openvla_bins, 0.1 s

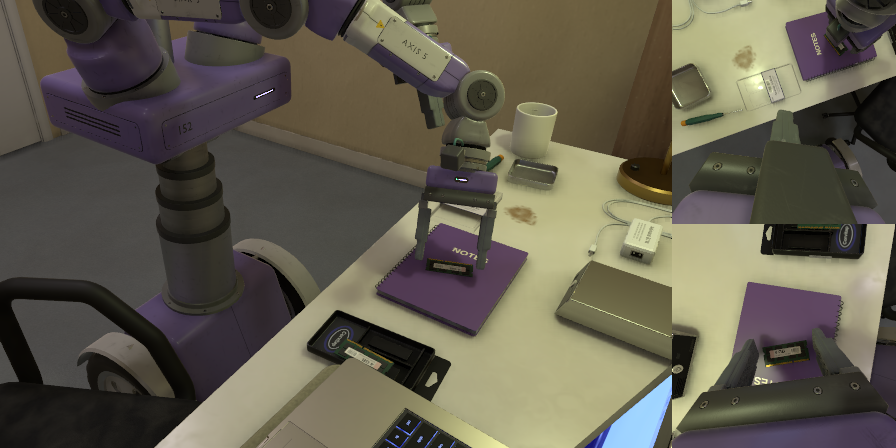R 162 45 802, -13 99 6, -97 -14 19, 75. L 168 -176 958, 22 97 9, -89 24 -40, 0. Camera 512, 1 -84 -54

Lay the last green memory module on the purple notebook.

118 131 115 128 133 131 203 128 128 128 128 128 128 1
